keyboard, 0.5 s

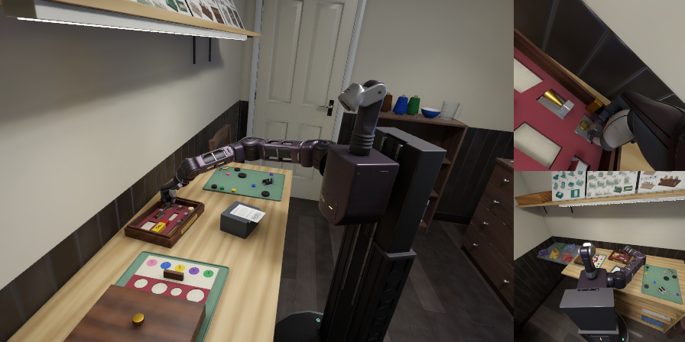R -309 640 1040, 0 100 -1, -95 1 32, 2, tips 14 29 104, 14 49 105, 6 38 53, -8 36 47, -18 35 43. Base. Camera 669, 3 41 91, 100 -8 0

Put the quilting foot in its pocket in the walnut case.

> z5 thumb -2 -15 4 index -2 14 4
